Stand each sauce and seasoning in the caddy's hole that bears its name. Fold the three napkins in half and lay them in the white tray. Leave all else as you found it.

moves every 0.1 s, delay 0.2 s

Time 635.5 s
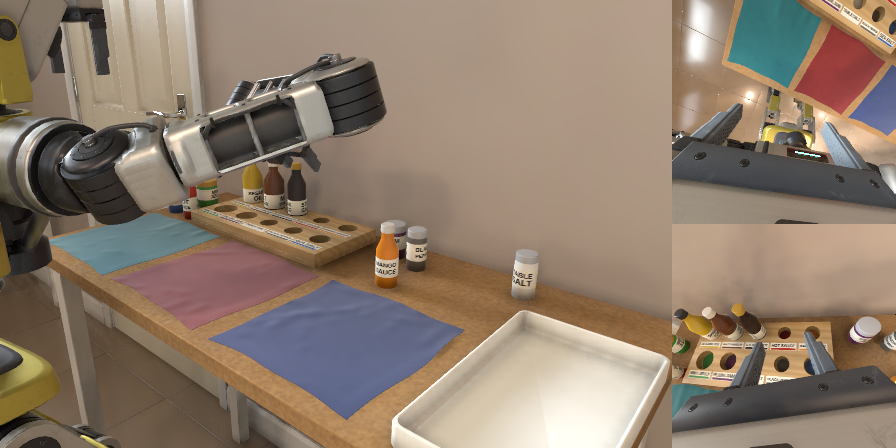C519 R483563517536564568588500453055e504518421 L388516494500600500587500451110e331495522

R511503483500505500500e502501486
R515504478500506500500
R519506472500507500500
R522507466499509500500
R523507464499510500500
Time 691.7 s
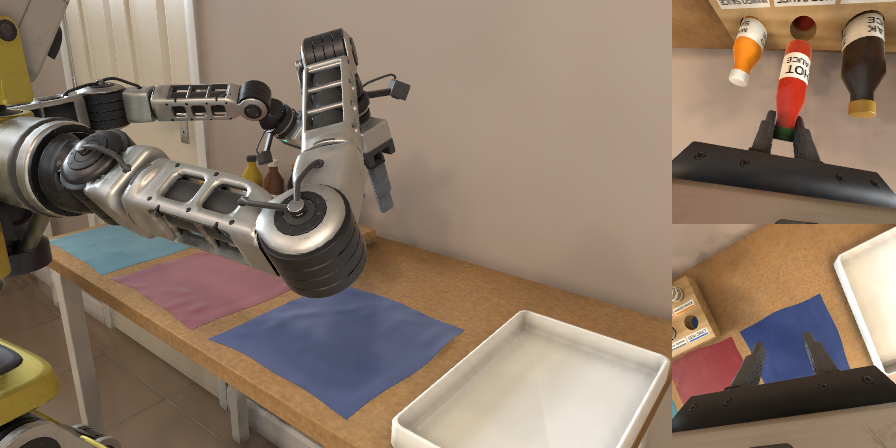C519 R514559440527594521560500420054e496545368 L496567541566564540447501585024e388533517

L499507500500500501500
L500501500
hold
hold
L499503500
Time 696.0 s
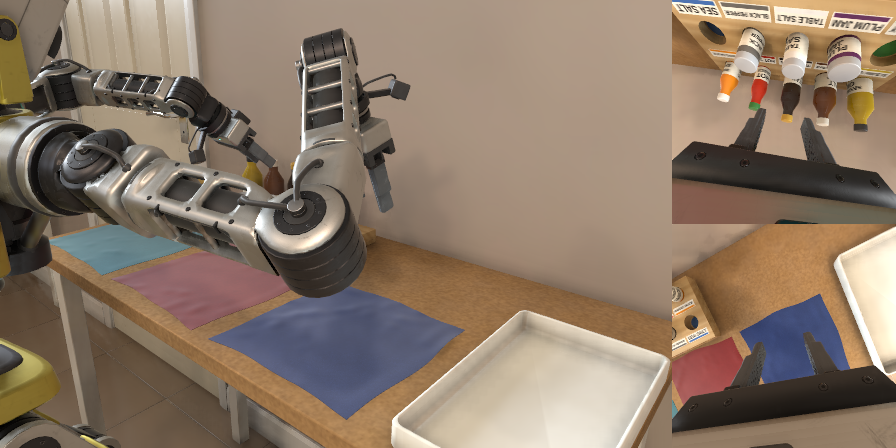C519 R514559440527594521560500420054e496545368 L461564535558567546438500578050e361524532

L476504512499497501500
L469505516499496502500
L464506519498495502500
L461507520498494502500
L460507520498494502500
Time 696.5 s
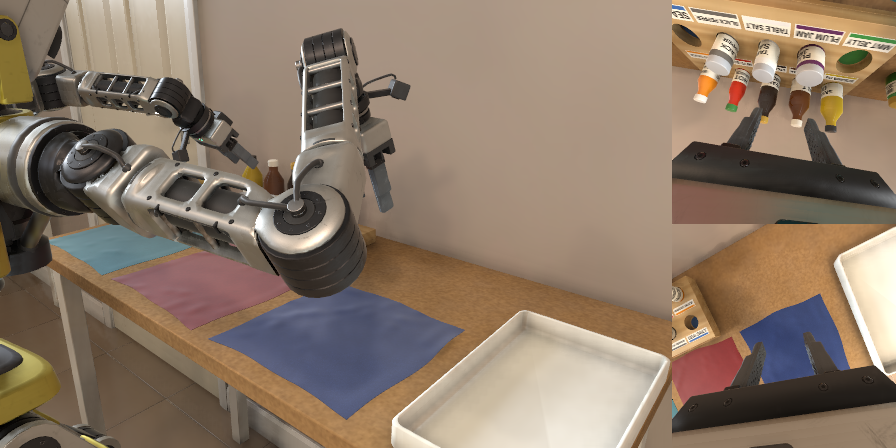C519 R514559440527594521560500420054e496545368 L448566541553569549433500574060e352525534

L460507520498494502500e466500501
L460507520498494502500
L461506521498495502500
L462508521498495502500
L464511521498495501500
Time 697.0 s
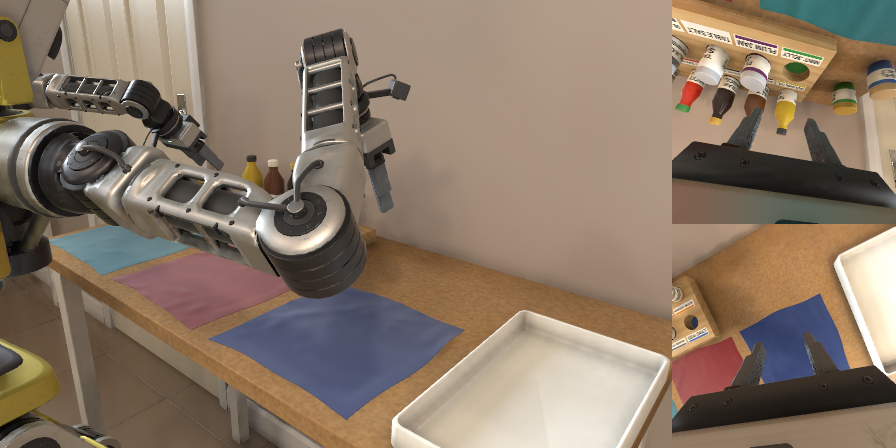C519 R514559440527594521560500420054e496545368 L426570552546572552425500566060e332526536

L466512521499495501500
L469514522499496502500
L472516521499496501500
L474517521499496501500
L477518521499497501500
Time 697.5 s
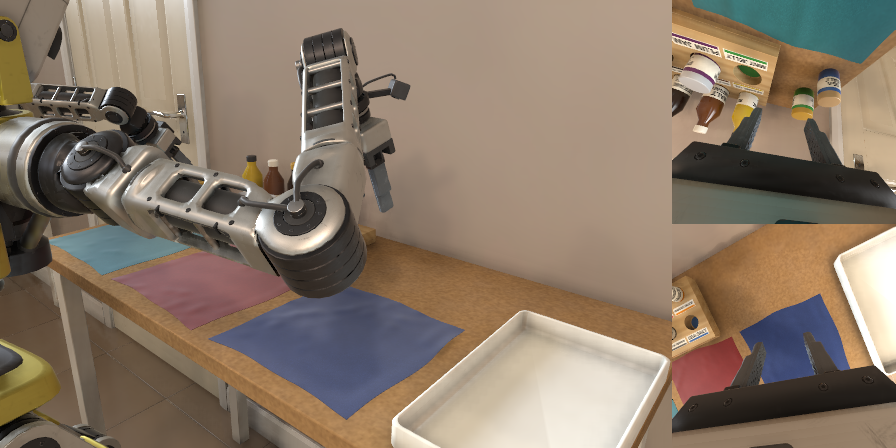C519 R514559440527594521560500420054e496545368 L408576564539575553420500559060e315531534

L480517520499498501500
L482515516499498501500e490502496
L486511512
L491506508500499500500
L495504504
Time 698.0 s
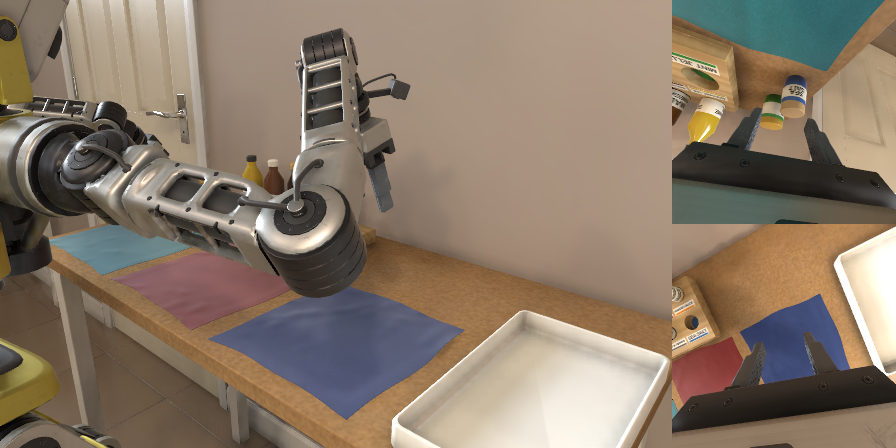C519 R514559440527594521560500420054e496545368 L396585574536576554417500555060e307535531

hold
hold
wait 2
L503504503
L505509507
L506513510
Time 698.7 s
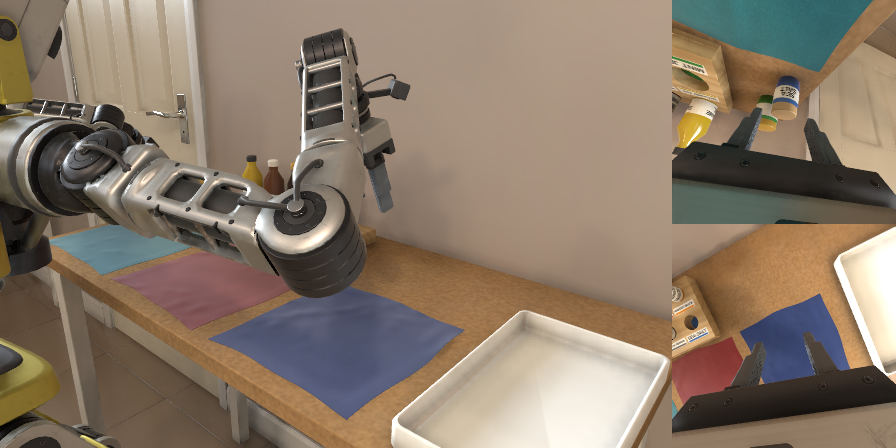C519 R514559440527594521560500420054e496545368 L394587576535576554416500555060e305535530

L506515511
L507516511
L506516511
L506513509
L504510507
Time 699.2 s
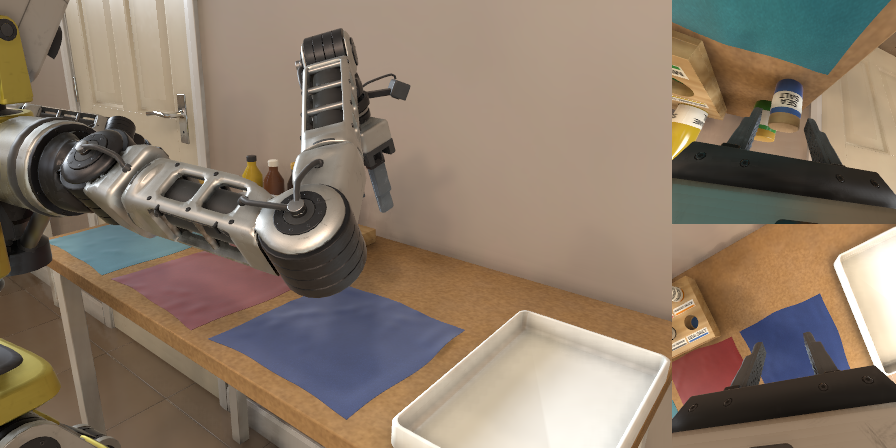C519 R514559440527594521560500420054e496545368 L398595582535577554416500555060e310538533

L502505504
hold
L500500500
hold
L500500500500500500460
L500500500500500500460
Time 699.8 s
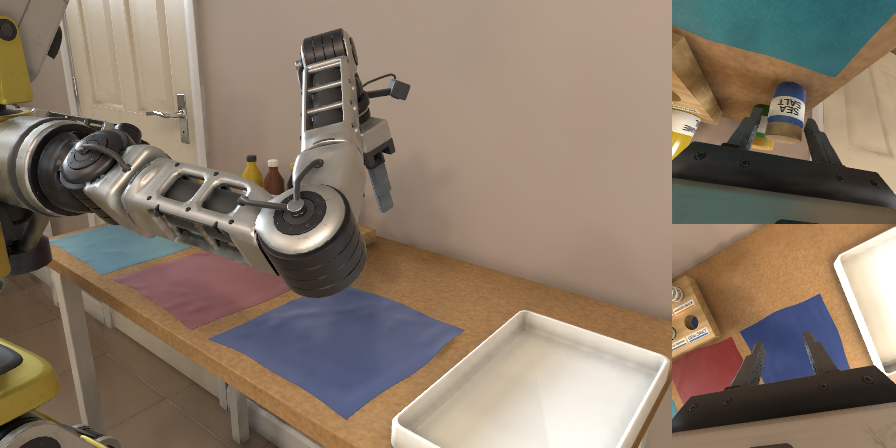C519 R514559440527594521560500420054e496545368 L400598584535576554416500555060e313540534

L500500500500500500460
L500500500500500500490
L500500500500500500490
L500500500500500500490
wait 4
L500494500
L499487499
L499479499
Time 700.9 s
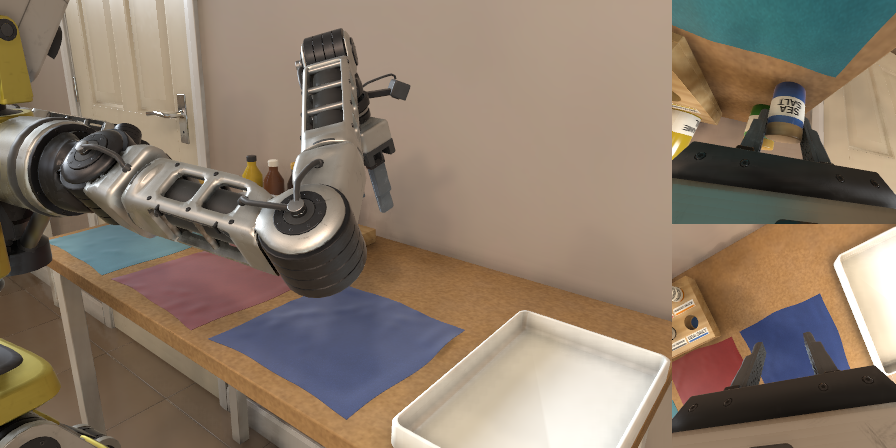C519 R514559440527594521560500420054e496545368 L400598584535577554416500555041e313540534

L501473497
L505472491500501500500
L510475484500502500500
L516482474500503500500
L522488466500504500500
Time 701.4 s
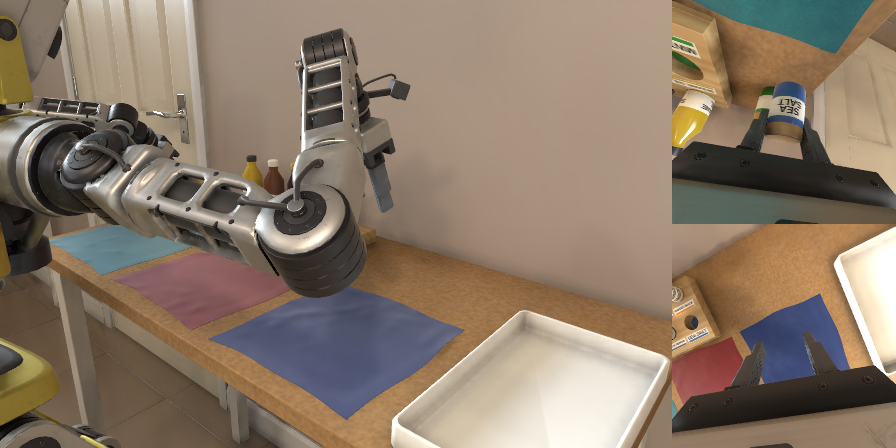C519 R514559440527594521560500420054e496545368 L401586581536576554417500556041e312536533

L525491463500505500500e516492504
L526492463499505500500e518490504
L525494463499505500500
L527495463500505500500
L529495464500506500500
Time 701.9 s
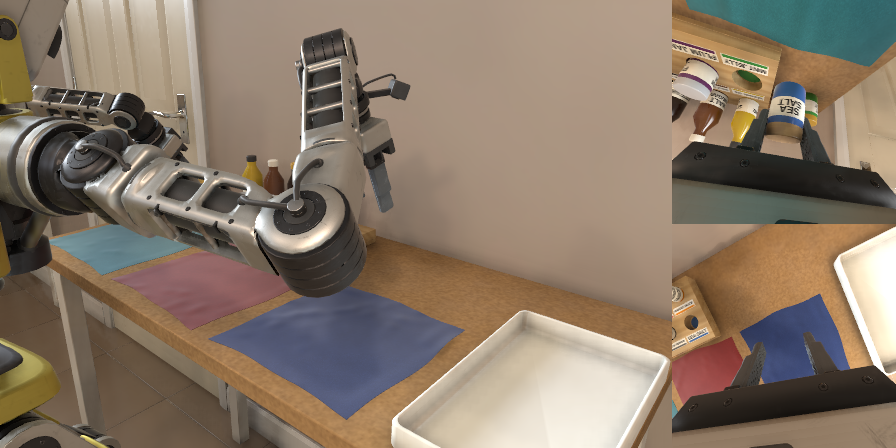C519 R514559440527594521560500420054e496545368 L413579563540577550422500562041e318531535

L530496466500506500500
L532497467500506500500
L533499468500506500500
L534500469500506500500
L534500469500506500500e536496497
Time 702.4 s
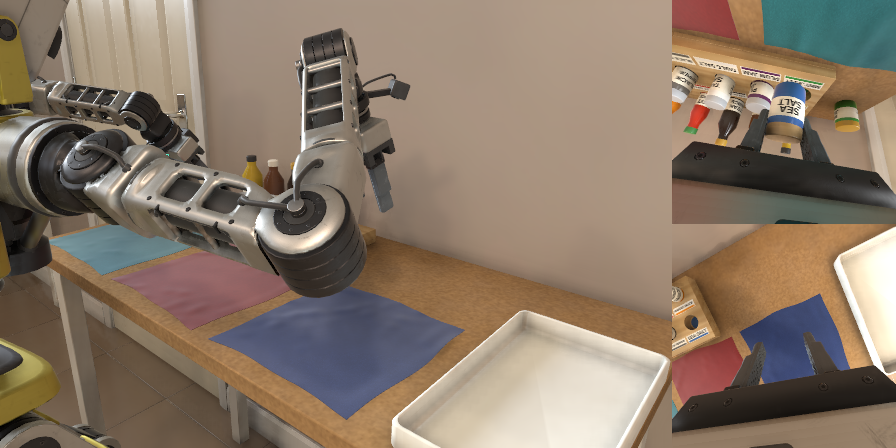C519 R514559440527594521560500420054e496545368 L430577543545577546429500570041e333529537

L534499469500506499500e537495494
L534499469500506499500
L534500469500506500500
L534500469500506500500
L534500469500506500500
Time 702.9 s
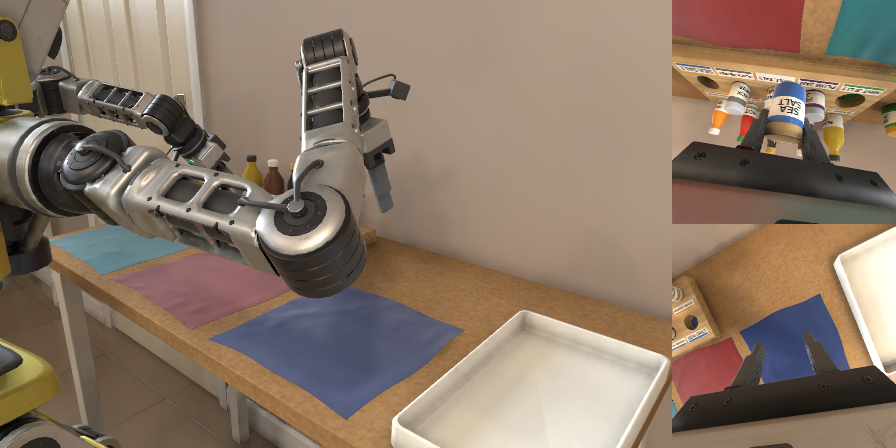C519 R514559440527594521560500420054e496545368 L449577526550576540437500578041e354527534

L534499469500506500500
L535499472500506499500
L537500477500505499500
L538502486500504500500
L538503494500504500500
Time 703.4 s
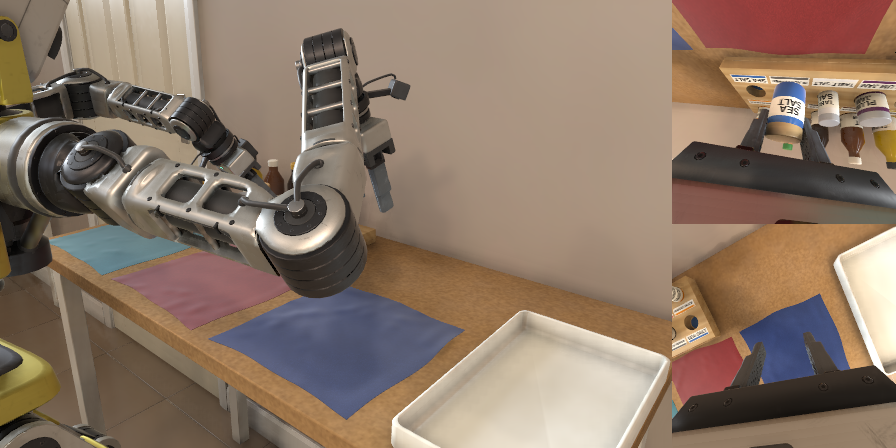C519 R514559440527594521560500420054e496545368 L468577510554577535446500584041e373528527

L537503502
L535503507500502499500
L532504509500502499500
L528506509
L519512507
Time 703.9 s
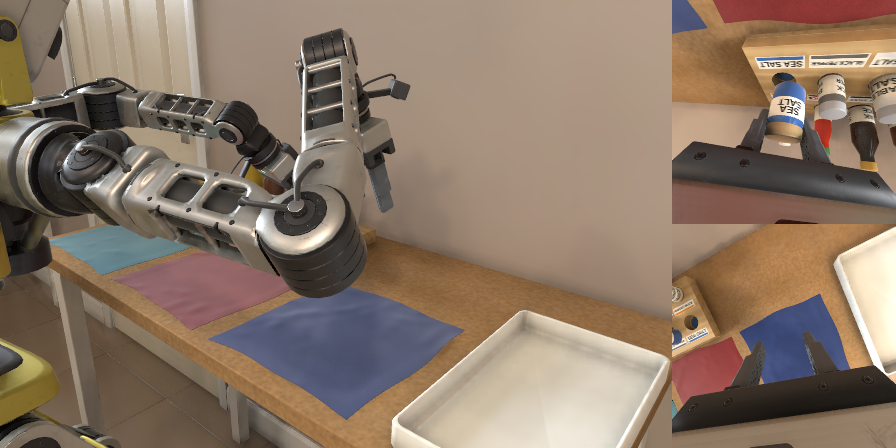C519 R514559440527594521560500420054e496545368 L488579509556577531451500587041e388532516

L509517504500501500500
L503516502
L500513501
L500507500
hold
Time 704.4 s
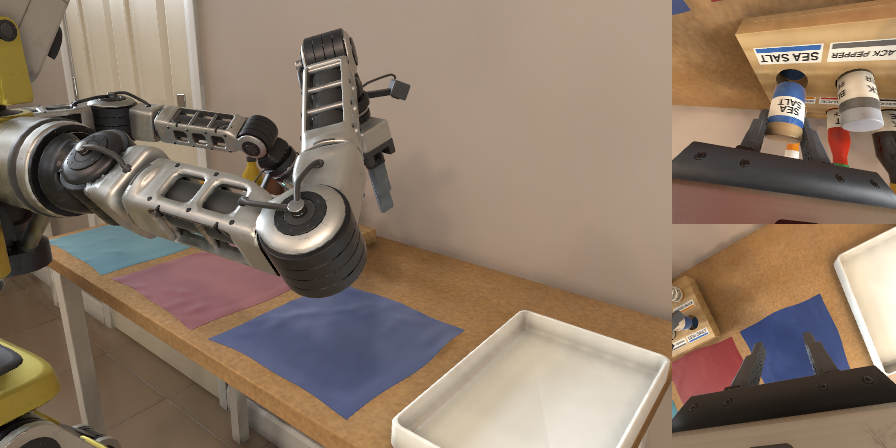C519 R514559440527594521560500420054e496545368 L495586511556577531452500588041e394538510

hold
L499500500
hold
hold
L500503501
L500507501
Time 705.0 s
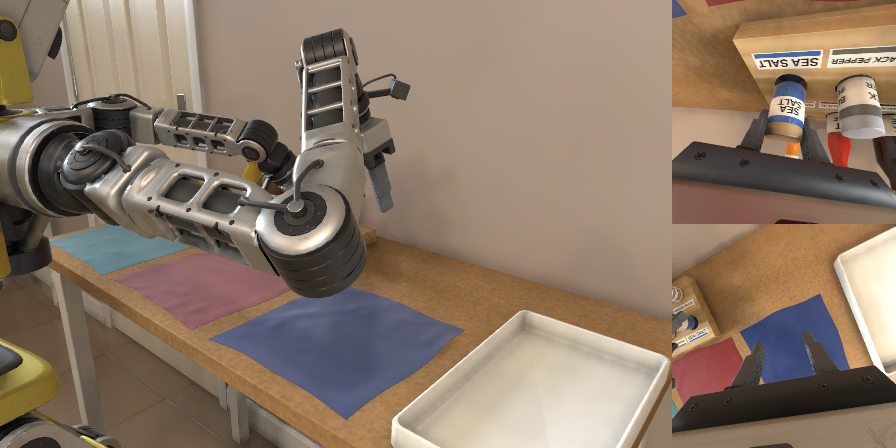C519 R514559440527594521560500420054e496545368 L495588511556577530452500588041e394539510

L500509500
L500508499
L500508499e501501499
L500509500e501501499
L500508500
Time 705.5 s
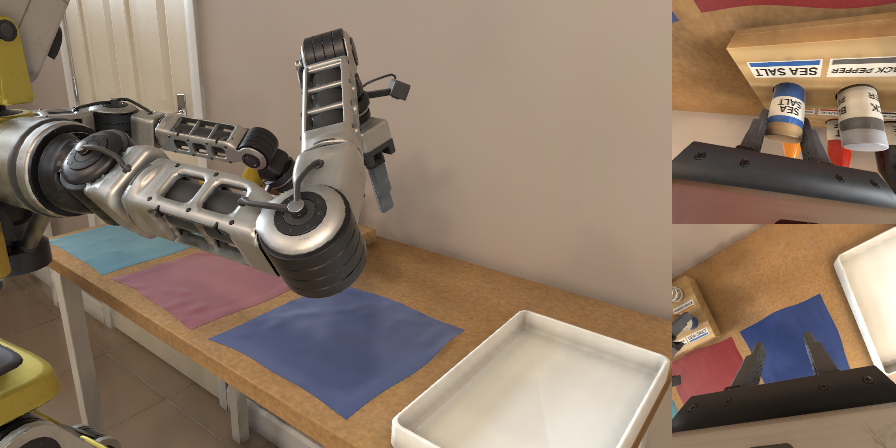C519 R514559440527594521560500420054e496545368 L495591512556577531452500588041e394541510

L500507500
L500503500
hold
hold
L500500500500500500515
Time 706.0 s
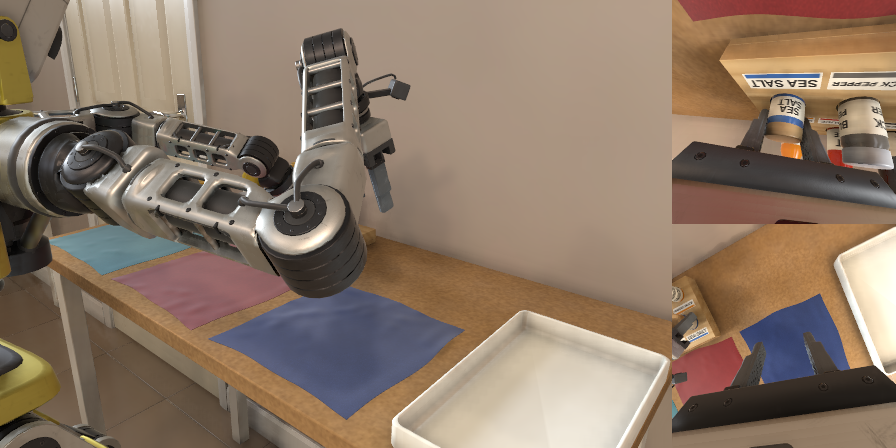C519 R514559440527594521560500420054e496545368 L495595511556577531452500588041e395542510

L500500500500500500513
hold
hold
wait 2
L497496498
L494492497
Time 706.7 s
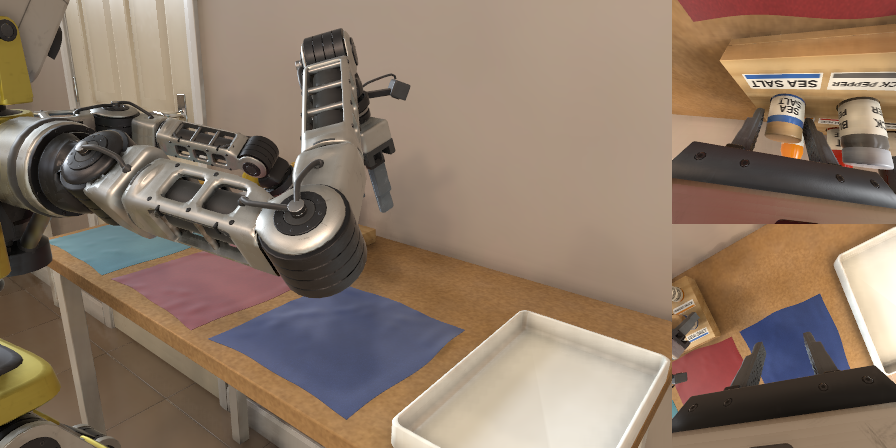C519 R514559440527594521560500420054e496545368 L495595511556577531452500588054e395542510

L491488496
L489485494
L487482492
L485480493
L486481493
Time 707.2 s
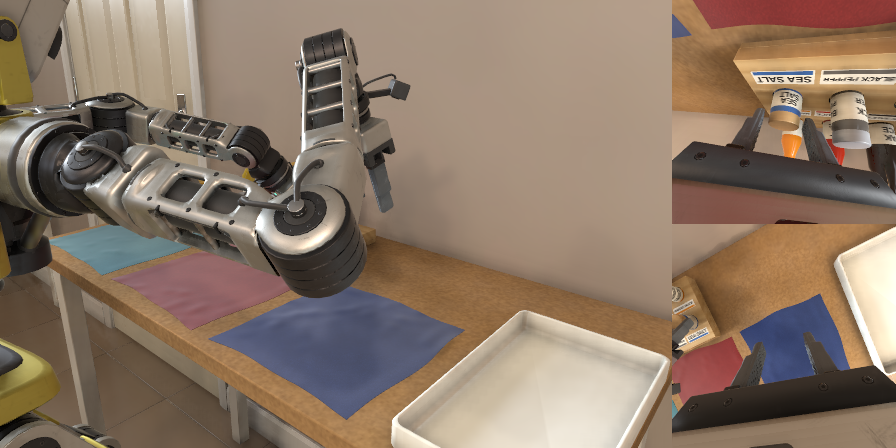C519 R514559440527594521560500420054e496545368 L491589509557577531452500588054e392539513

L488484493
L491488495
L494492497
L497496499
hold
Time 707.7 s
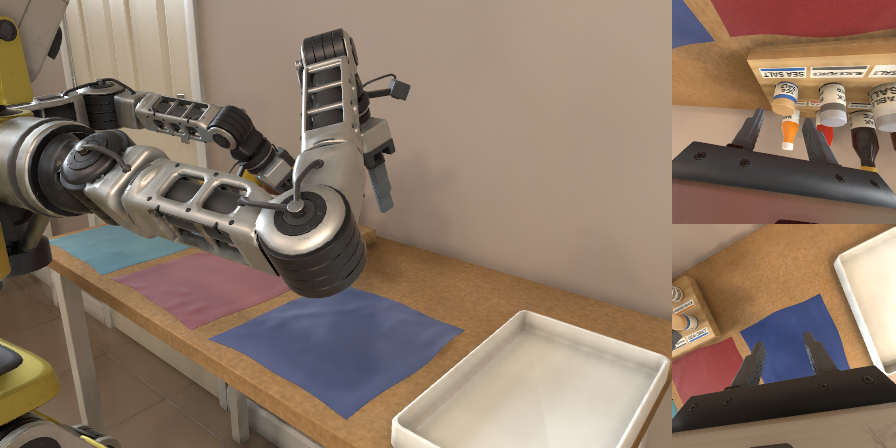C519 R514559440527594521560500420054e496545368 L484580506556577530452500588054e387533517

hold
L495499502500499500516
L489497505500498500500
L482495510500497500500
L476493514500496500500
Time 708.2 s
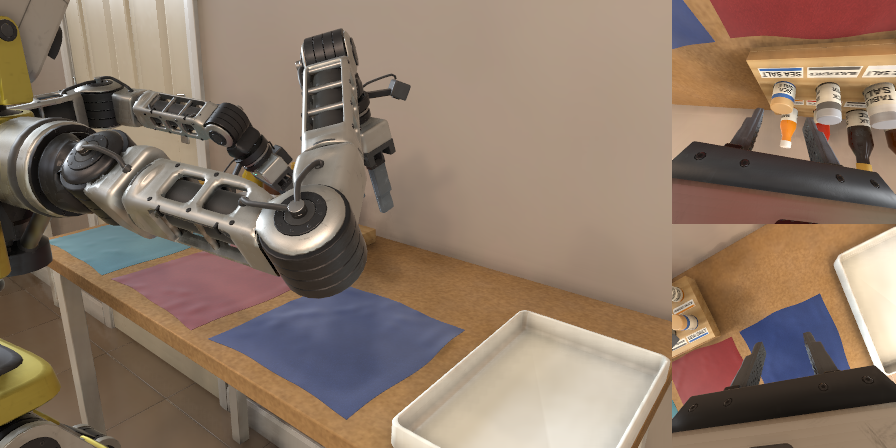C519 R514559440527594521560500420054e496545368 L482579506556577531451500587069e386532518

L469491518500495500500
L464490521500495500500e469487518
L463491523500494500500e467488517
L463493525500494501500
L464495527500494501500
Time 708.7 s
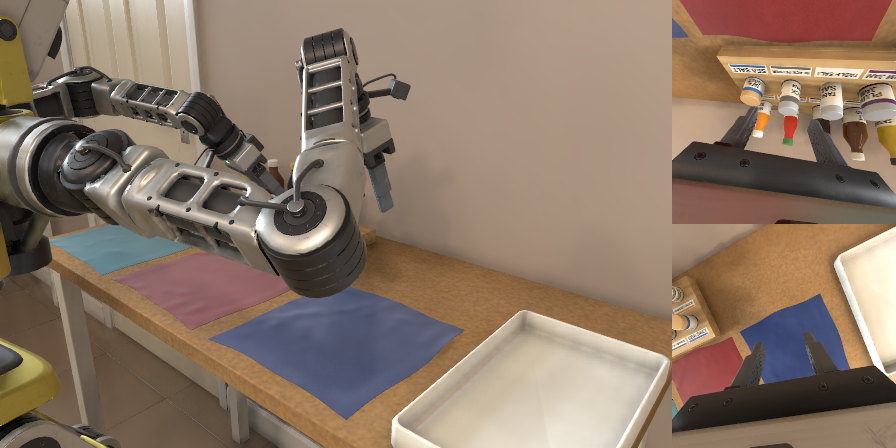C519 R514559440527594521560500420054e496545368 L466575515554576536444501583070e374527526

L465496530500494500500
L466499532500494500500
L468501533500494501500
L469501533500494501500
L468501533500494500500
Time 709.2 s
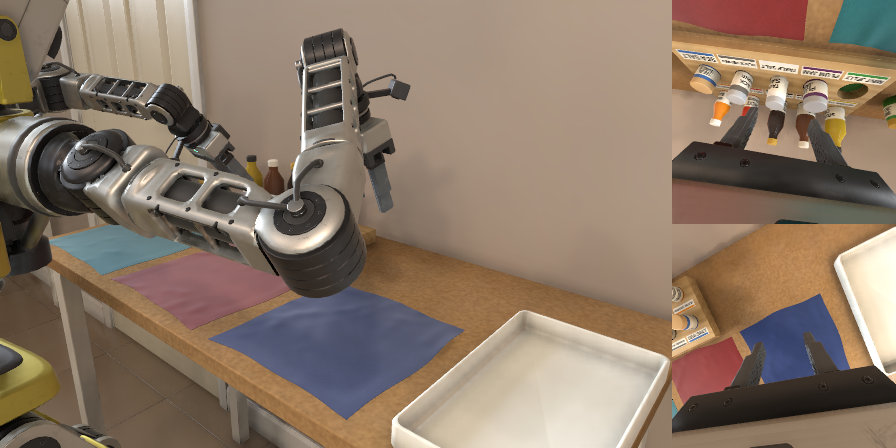C519 R514559440527594521560500420054e496545368 L447573531549576542435500576070e355526534

L468501534500495500500
L468501534500495500500
L468501534500494501500
L468501533500494501500e471500498
L469502534500494500500
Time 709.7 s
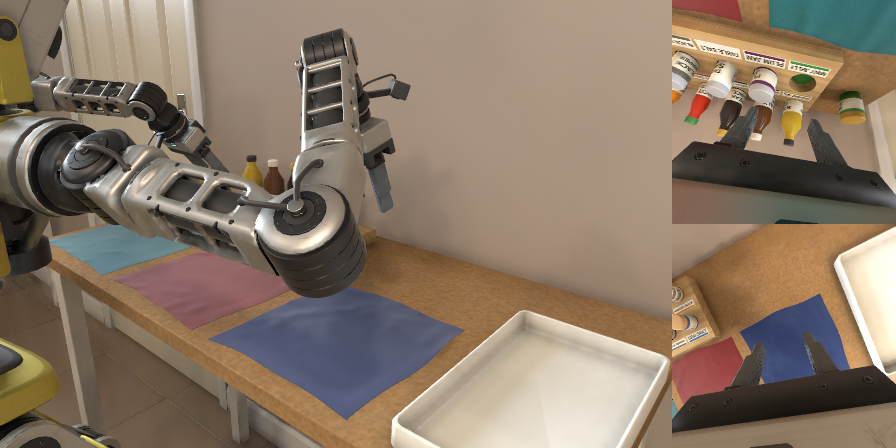C519 R514559440527594521560500420054e496545368 L429573550544576547427500569070e336528536

L471503535500494500500
L476507535500495500500
L482510535500495500500
L488513534500496500500
L493515533500496500500
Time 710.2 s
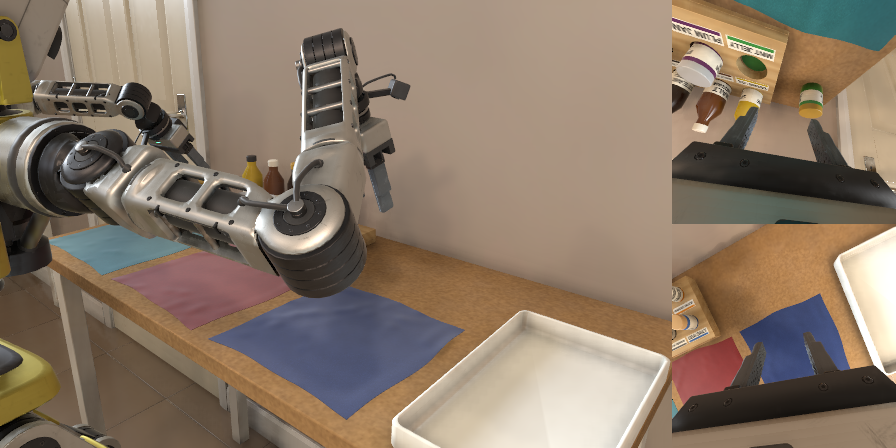C519 R514559440527594521560500420054e496545368 L414575569539577551421500561070e321530535

L496515530501496500500
L498514526501497500500
L499511519
L499507513500499500500
L500503506
